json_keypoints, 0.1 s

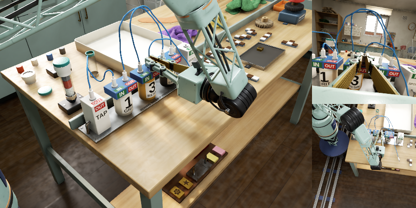R 705 -175 152, -1 100 0, 100 1 -1, 12. Camera 98 -810 641, 55 57 -61, 69 -72 -5
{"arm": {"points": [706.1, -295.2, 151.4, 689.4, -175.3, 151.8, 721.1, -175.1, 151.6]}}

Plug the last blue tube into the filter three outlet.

{"arm": {"points": [706.7, -296.1, 151.7, 684.3, -176.2, 152.7, 727.3, -175.9, 152.7]}}
